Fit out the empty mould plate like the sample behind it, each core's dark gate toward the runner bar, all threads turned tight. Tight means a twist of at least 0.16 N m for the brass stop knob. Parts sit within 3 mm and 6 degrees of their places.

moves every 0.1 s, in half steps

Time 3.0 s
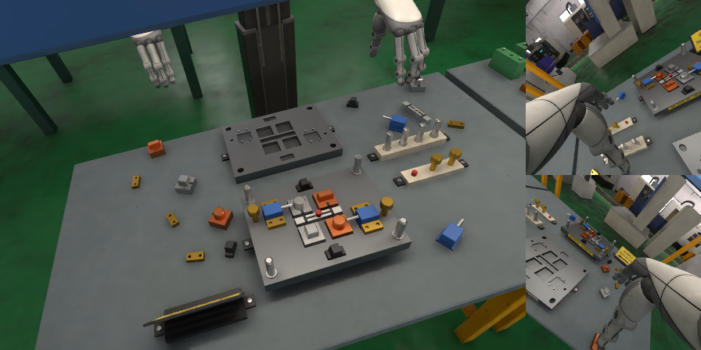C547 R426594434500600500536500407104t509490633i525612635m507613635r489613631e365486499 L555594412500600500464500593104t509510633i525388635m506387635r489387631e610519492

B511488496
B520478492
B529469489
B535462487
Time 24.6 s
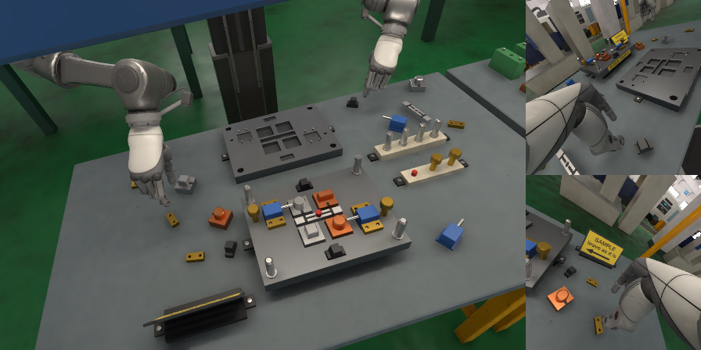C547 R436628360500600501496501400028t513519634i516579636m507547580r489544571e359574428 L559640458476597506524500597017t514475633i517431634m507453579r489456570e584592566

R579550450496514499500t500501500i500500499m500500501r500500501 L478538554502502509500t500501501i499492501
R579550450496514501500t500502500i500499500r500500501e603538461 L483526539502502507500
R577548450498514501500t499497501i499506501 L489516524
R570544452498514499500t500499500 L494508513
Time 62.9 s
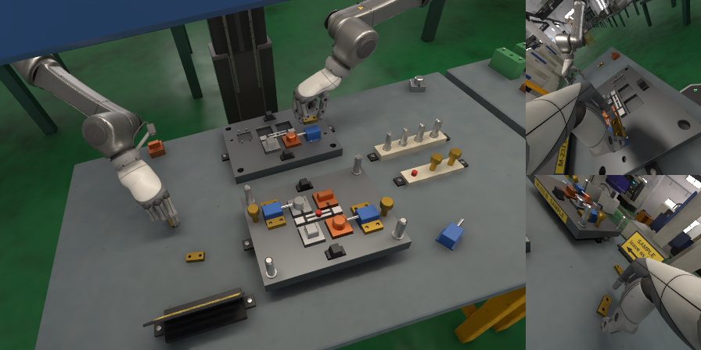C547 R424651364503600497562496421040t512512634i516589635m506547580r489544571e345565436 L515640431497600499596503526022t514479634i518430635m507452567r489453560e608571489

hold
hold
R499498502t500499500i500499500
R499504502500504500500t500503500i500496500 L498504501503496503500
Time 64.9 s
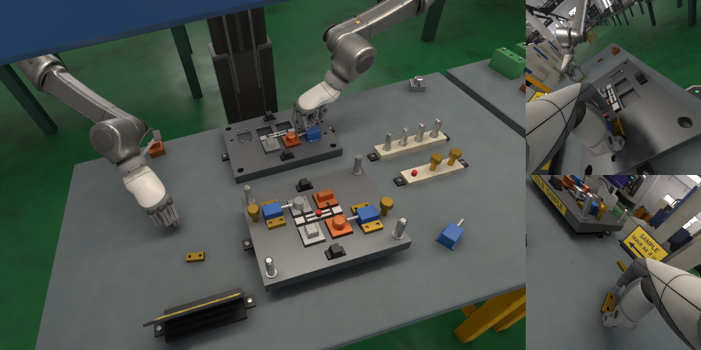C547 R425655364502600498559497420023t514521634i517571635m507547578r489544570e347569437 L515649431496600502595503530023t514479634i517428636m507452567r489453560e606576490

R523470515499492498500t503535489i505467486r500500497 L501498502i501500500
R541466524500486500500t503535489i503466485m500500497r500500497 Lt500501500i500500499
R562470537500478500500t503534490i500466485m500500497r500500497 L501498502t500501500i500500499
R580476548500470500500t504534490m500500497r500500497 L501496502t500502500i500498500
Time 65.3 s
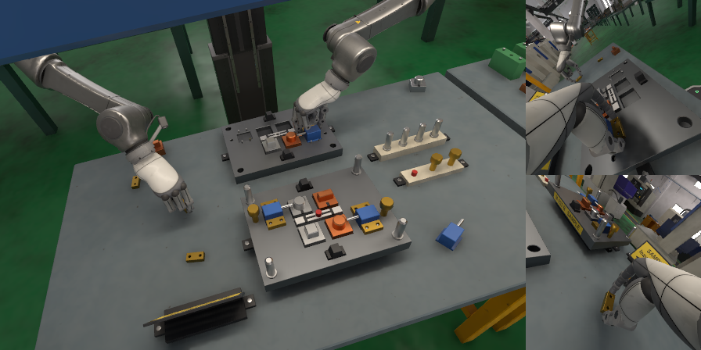C547 R435649370503600498569496428022t514522634i519571636m507547574r489544566e347566434 L515649431496600502595504530026t513481634i517426635m507452567r489453560e606576490

R589482553500468500500t504534489m500500497r500500497 L501484502t499505499i500491500m500501504r500501503
R591482553500468500500t504535489m500500497r500501497 L501472502t499504500i499490500m500501506r500503506
R593480554500466500500t504535489m500500497r500501497e539492453 L505458506t500501500i499493500m500500506r500503507
R590480555502466501500t504535489m500500497 L514450510500502500500t500497500i499498500m500500507r500502507
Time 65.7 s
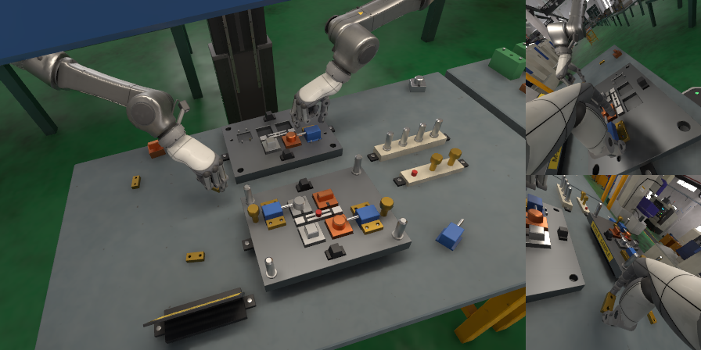C547 R455646382503600498585496448022t514522634i517571635m507547571r489545562e354566427 L515642431495600502595504530034t513484634i517417635m507452573r489456567e607573490

R591482553502466499500t504535489m500501497r500501498 L534462520500504500500m500500506r500501505
R591482553501468498500t504535489 L556482531500508500500m500501505
R591480553500468500500t504535489r500501499 L576496545500510500500m500500503r500500502
R590480555500466500500t504535489m500501499r499501499 L591502553499512498500
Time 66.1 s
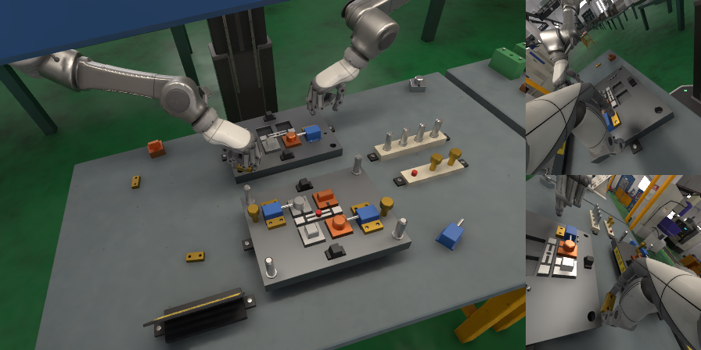C547 R475642393503600499595497470022t514522634i517571635m507548568r489546561e365566417 L529638439496600502597503524030t513482633i516417635m507453580r489457571e616562496

R591482553502466499500t504535489 L596506555501512498500m500500501
R591482553502468499500t504535489 L596506555501512498500
R591488553500468500500t504535489e585490452 L597506553501512498500
R590494555500466500500t504535489 L595506555501514498500
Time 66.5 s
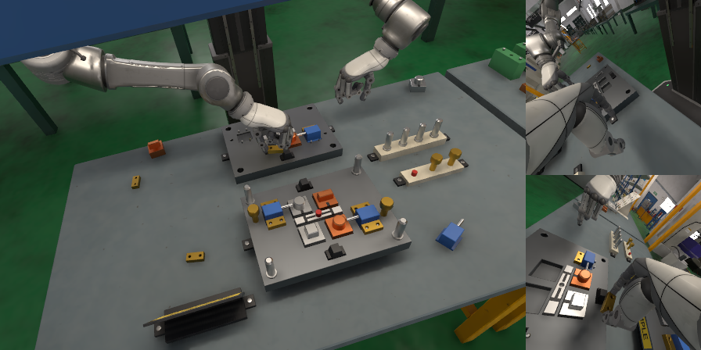C547 R495640405503600500600497495023t514522634i517571635m507549568r488546560e381565407 L551640450497600501599503515030t513482633i516417635m507453580r489457571e623546507

R591496553500466500500t504535489 L596504555501514498500
R587496552501468498500t504535489 L596504555501512498500
R579498550501470498500t504535489 L596506555501512498500
R567498542500474500500t504535489 L595506555501514498500
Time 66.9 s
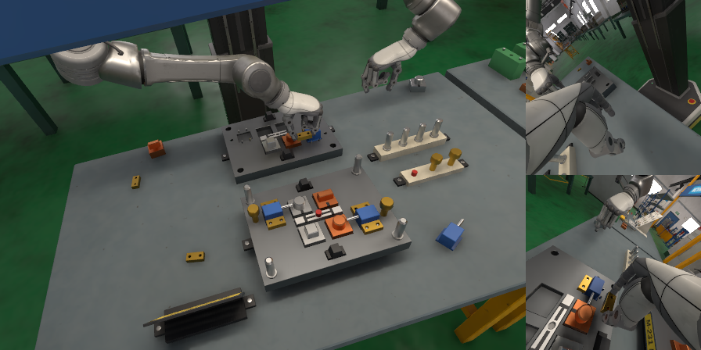C547 R514640416503600501598497519023t514522634i517571635m507549568r488546560e402563400 L572641462498600500600502506030t513482633i516417635m507453580r489457571e626534518

R546498528500482500500t504535489 L593504552501514498500
R526498518501490498500t504535489 L593504552501512498500
R510498509t504535489 L593504554501512498500
Rt504535489 L593504554501512498500e500480521
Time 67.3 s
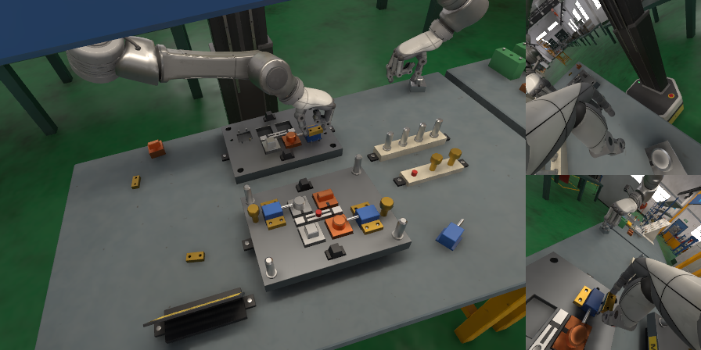C547 R519640419503600501597496526023t514522634i517571635m507549568r488546560e411561398 L593642474499600500600501496030t513482633i516417635m507453580r489457571e626528526

Rt504535489 L585504550501512498500e500484513
Rt504535489 L575504543501510498500
Rt504535489 L555502533501508498500
Rt504535489 L532502520
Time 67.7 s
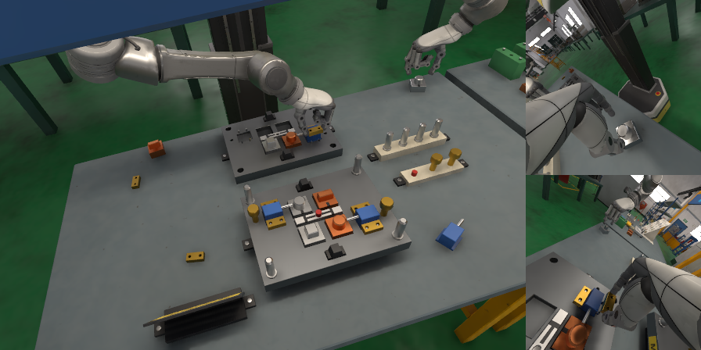C547 R519640419504600501597496526023t514522634i517571635m507549568r488546560e411561398 L607643482499600499600501490030t513482633i516417635m507453580r489457571e626525529

Rt503535489 L512500508501502498500
Rt503535489
Rt503535489
Rt503535489
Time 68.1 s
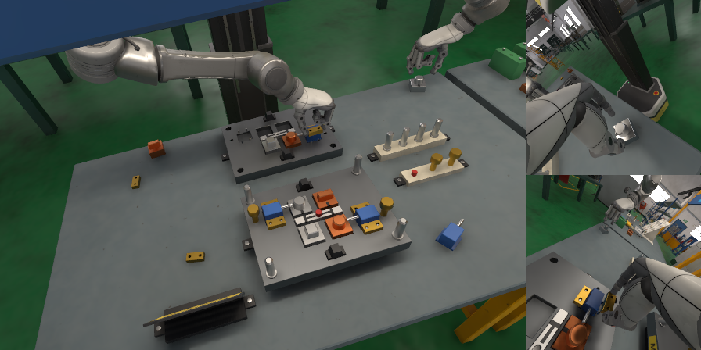C547 R519640419504600501597496526023t514522634i517571635m507549568r488546560e411561398 L609643483499600500599500489030t513482633i516417635m507453580r489457571e626525529

Rt503535489
Rt503535489
R496498501t503535489
Rt503535489 L496496501
R495498503t503535489
Rt503535489
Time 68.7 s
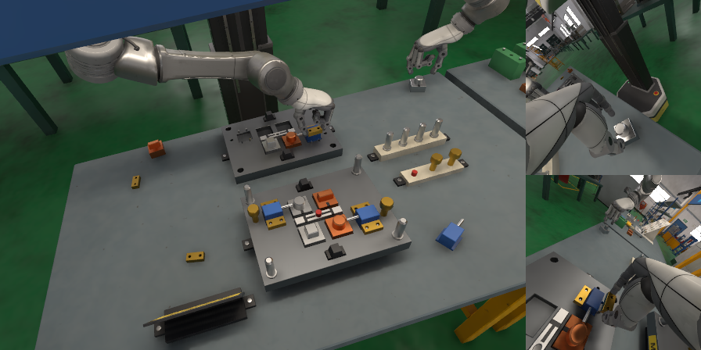C547 R519640419504600501597496526023t514522634i517571635m507549568r488546560e411561398 L609643482500600500599500489030t513482633i516417635m507453580r489457571e626525529

R498498501t503535489
Rt503535489
R499502502t503535489 L496504501t500498501i500503500
R501508502502500501500t503535489 L494512498501500498500t501496501i500505500
R501514502t503535489 L494520498
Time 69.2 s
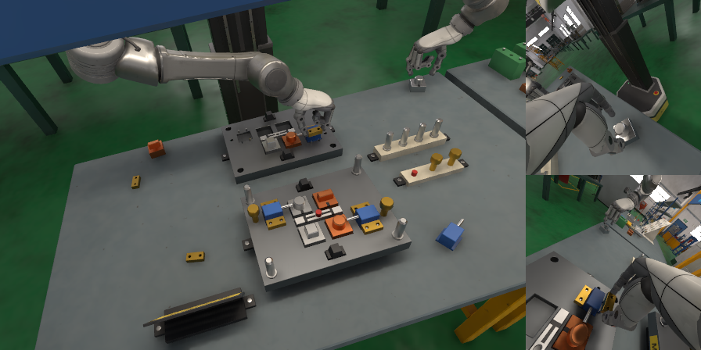C547 R519641419503600502597496526023t514522634i517571635m507549568r488546560e411562399 L608645482500600500599500489027t514480634i516420635m507453580r489457571e626526529

R501520502502502501500t503535489 L496524499t501495500i500505500
R499520504t503535489 L496524501t501495500i500505500
R498514501t503535489 L495516503
R498510501t503535489 L497506503t501496500i500505500
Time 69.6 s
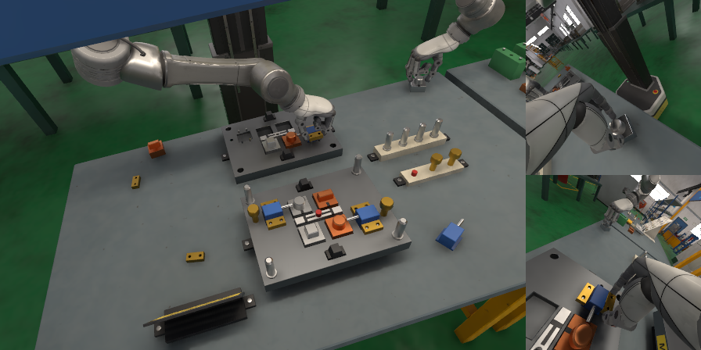C547 R520645419503600503597496525023t514522634i517571635m507549568r488546560e412564400 L608650482500600500599500489019t514474634i517425635m507453580r489457571e626530528

R498510501t503535489 Lt501495500i500505500
R498510501t503535489 Li500505500
R498512501t503535489 Lt501495500i500505500
R498512501t503535489i505467486 Lt500500499i500505500
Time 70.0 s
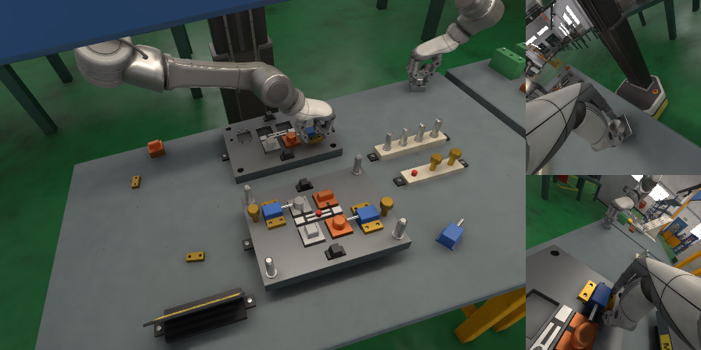C547 R520648419503600503597496525023t514522634i517571635m507549568r488546560e413566401 L608650482500600500599500489013t515471635i517430636m507453580r489457571e626530528

Rt503535489 Lt501493498i501507498
Rt503535489 Lt502480494i503518493m500500497r500500497
Rt503534489 Lt503468489i505529488
Rt503534489 Lt503466487i505531486m500500496r500500497
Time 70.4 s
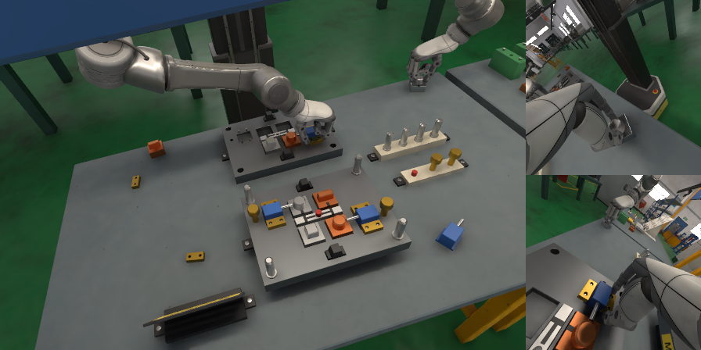C547 R520649419503600503597497525022t514522634i518571635m507549568r488546560e413566401 L608650482500600500599500489010t515469634i517432635m507453578r489456569e626531528

Rt503534489i504466485 L498498501t503467487m500500497r500500497
Rt503534489 Lt503467487i505531486m500500497r500500497
Rt501518496i501482494 L498498501t503468487m500500497r500500497
Rt500501500i501500500 Lt504468487m500500497r500499497
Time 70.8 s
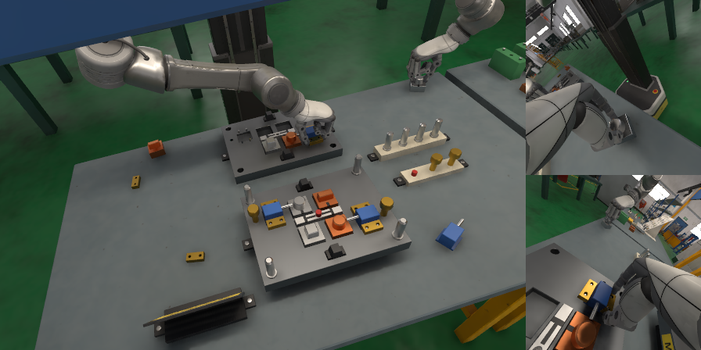C547 R520649419503600502597497525023t514522634i517571635m507549568r488546560e413566401 L608650482500600500599500489010t515468634i518432635m507453574r489456566e626531528

Rt500499500i501501500 L494490500t503468487m500500497r500499497
R498498501 L488478499t504468487m500500497r500499497
Rt500499500i501500500 L474468490500498500500t504468487m500500497r500499497
R496496501t500499500 L451470484500496500500t504468487m500500497
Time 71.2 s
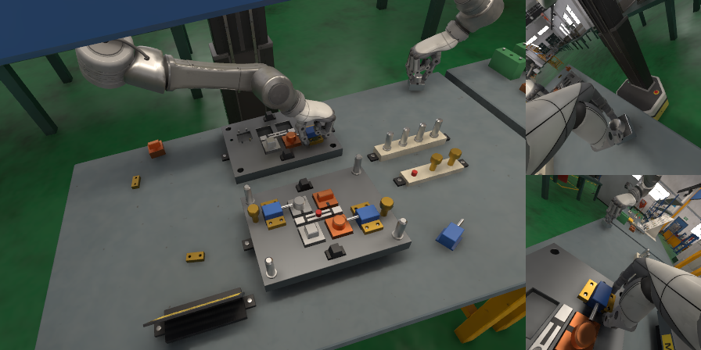C547 R520649419503600503597497525026t514520634i518574636m507549568r488546560e413566401 L605647481500600500600500490010t516468634i518432635m507453571r489455562e626528528

R495490503t499496500i500504500m500500501r500500501 L428474477500492500500t504468487m500499498r500499498
R495478503t499495500i499510500m500499505r500498505 L407480469500490500500t504468487m500499498r500499499e501500482
R489468501498502499500t500497500i498510500m500499506r501497507 L396484464500490500500t504468487m500499499
R476458503498508499500t500501500i498505500m500500506r501497507 L392486462499488502500t504468487
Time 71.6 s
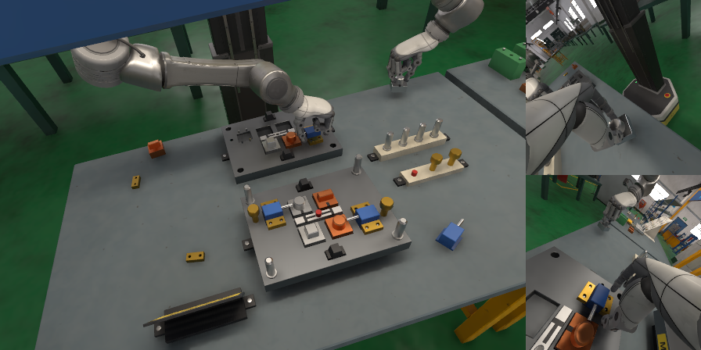C547 R519645419503600502597496524034t513515634i518582636m507548572r489544564e411565400 L587644474501600501600499496010t516468634i518432635m507452568r489454560e626528525

R452460507496516501500t501503500m500500506r501499506 L392488462499488502500t504468487
R424474509494524500500m500499506r500500504 L392488464498490501500t504468487
R405486512494532500500m500499505e395538546 L392486464498488501500t504468487
R394496515494536500500e389540559 L392486464498488501500t504468487
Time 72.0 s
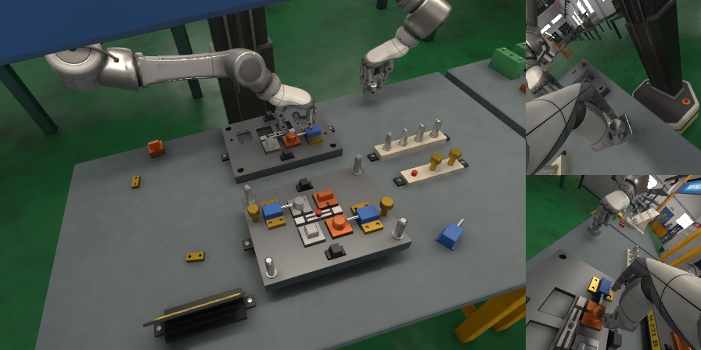C547 R504638420503600498600497507031t513518634i516583636m507547579r489543570e393570406 L564642466500600501600500505010t516468634i518432635m507452568r489454560e626535519

R392500514492536500500r500500501 L392488462499488502500t504468487
R390504514491536502500 L394490463500488500500t504468487
R390504514491538504500 L394490463498488499500t504468487
R390506514491538504500 L394490465498488501500t504468487
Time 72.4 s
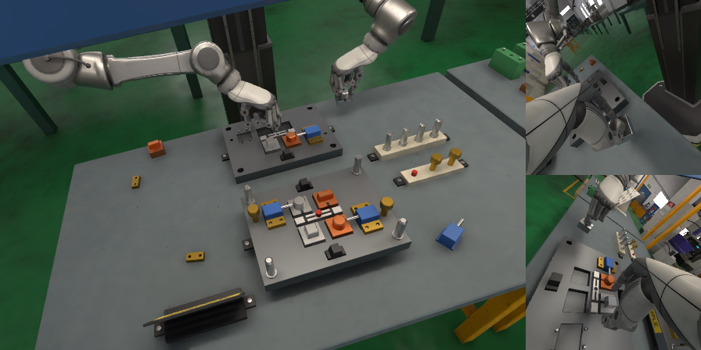C547 R481638422501600491598497480031t513518634i516583636m507547580r489543571e369578423 L541640457500600501599500514010t516468634i518432635m507452568r489454560e622550511

R392508514493538504500 L394490463498490501500t504468487
R390508514493538504500e418498580 L394494463499490502500t504468487
R390508512492538506500 L392496462499488502500t504468487
R392508512492536506500 L394496463498488499500t504468487
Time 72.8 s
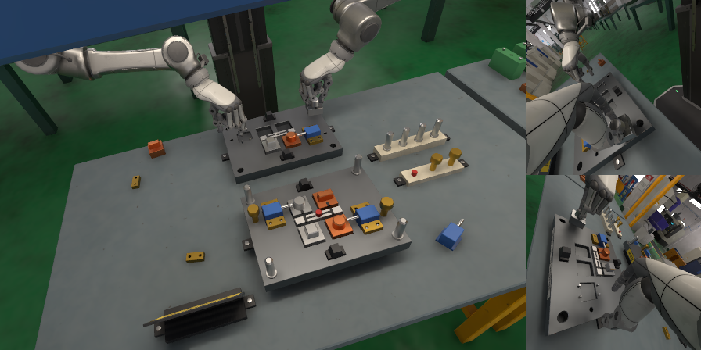C547 R457640425495599486588498453031t513518634i516583636m507547580r489543571e350578441 L518639449499600501598501522010t516468634i518432635m507452568r489454560e613571501

R392508514494538507500 L394496463498488499500t504468487
R392508514494538507500 L394496463498488501500t504468487
R392508512493538508500e447464568 L398496464498490501500t504468487
R392508512493536508500e454458559 L406496466498490499500t504468487
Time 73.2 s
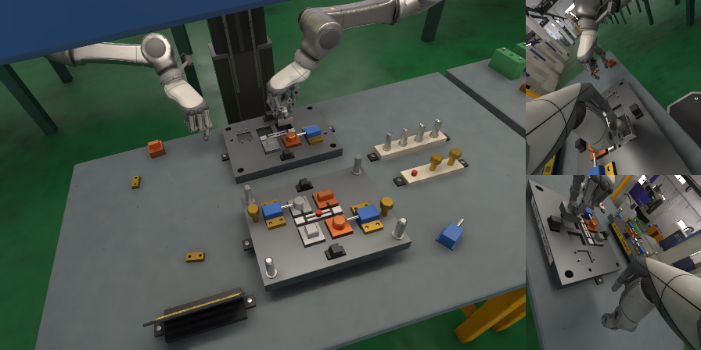C547 R434641427487598485572499430031t513518634i516583636m507547580r489543571e336572458 L495639440499600500595501530010t516468634i518432635m507452568r489454560e595588490

R392510512495538509500e457458556 L424498474498492499500t504468487
R395508511495538509500e462458551 L447498482498494501500t504468487
R401506511495536509500e469458543 L471498492t504468487
R411506512496532507500e475460535 Lt504468487
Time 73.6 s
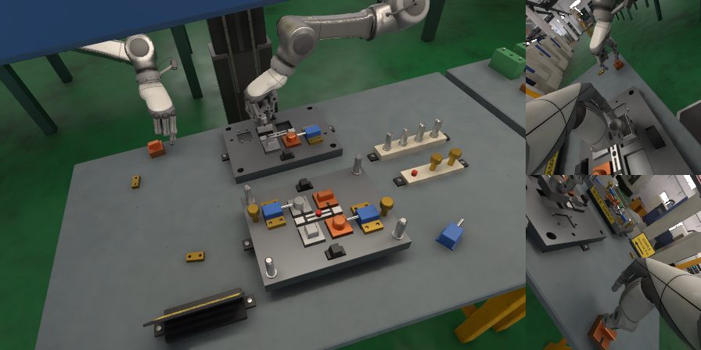C547 R410643428478597486550499413031t513518634i516583636m507547580r489543571e328562469 L482639435499600499594501534010t516468634i518432635m507452568r489454560e584596484

R430504511496526505500e483468524 L501496502500500500500t504468487
R452502507498516506500 Lt504468487
R476502503499508504500 Lt504468487
R491500502499504502500 Lt504468487
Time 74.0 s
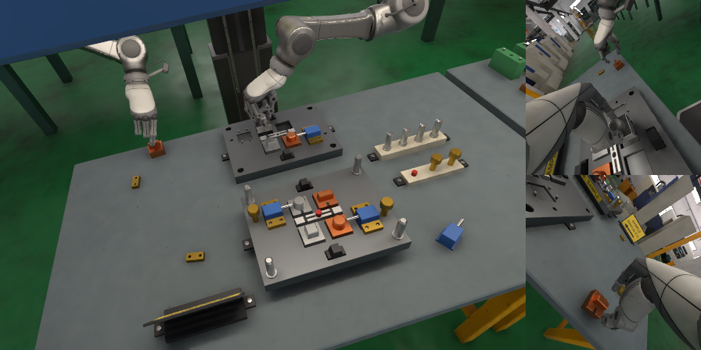C547 R399643430473596488538499408031t513518634i516583636m507547580r489543571e325556473 L482639435499600500594501535010t516468634i518432635m507452568r489454560e584596483

Lt504468487
Lt504468487
Lt504468487
Lt504468487
R503498503 Lt504468487
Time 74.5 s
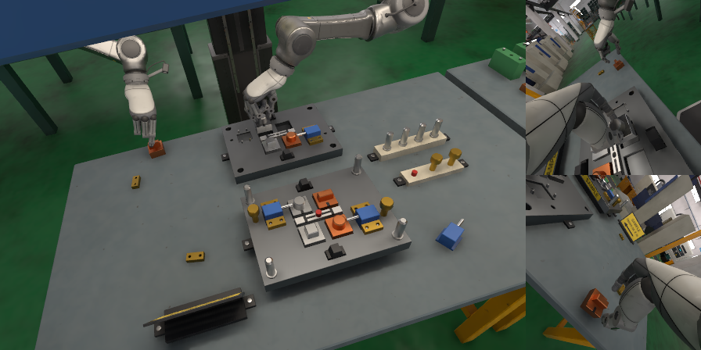C547 R398643430473596489537499407031t513518634i516583636m507547580r489543571e325556473 L482639435499600500594501534010t516468634i518432635m507452568r489454560e584596483

R505498504 L503498503t504468487
Lt504468487
L503496503t504468487
Lt505468487
